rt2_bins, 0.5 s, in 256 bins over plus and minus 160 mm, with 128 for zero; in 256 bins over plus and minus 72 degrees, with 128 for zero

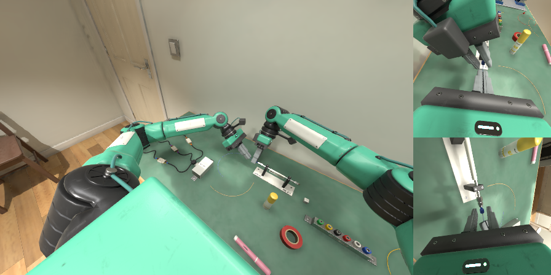R 557 133 64, -51 1 -86, -86 -1 51, 22. L 555 170 66, -2 -82 -57, -100 3 0, 1. Base. Camera 120 56 558, 57 47 -68, 63 -77 0

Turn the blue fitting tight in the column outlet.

0 127 128 128 128 126 128 239 128 127 128 128 128 128 244 128 128 128
